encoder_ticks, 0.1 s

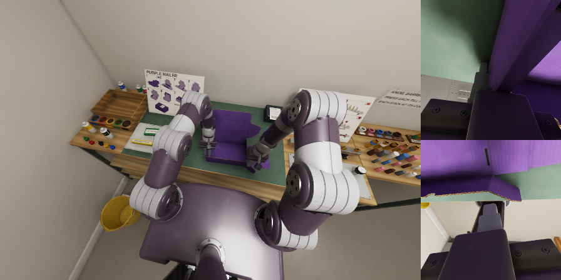R joints -4 23 36 109 29 19 -28, 341 -135 964, -10 15 -98, 6 -99 -16, 0. L joints -10 63 12 86 8 43 6, 387 106 875, -40 -2 -91, 5 -100 0, 13. Torso joints 819. Base. Camera 7 12 1681, 52 10 -85, 19 -98 0
2004,2305,2460,3291,2375,2268,1734,0,1929,2761,2186,3027,2138,2533,2121,13,819,0,0,2048

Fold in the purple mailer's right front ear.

2027,2352,2454,3322,2266,2256,1808,0,1935,2803,2173,2986,2142,2595,2118,4,819,0,0,2048
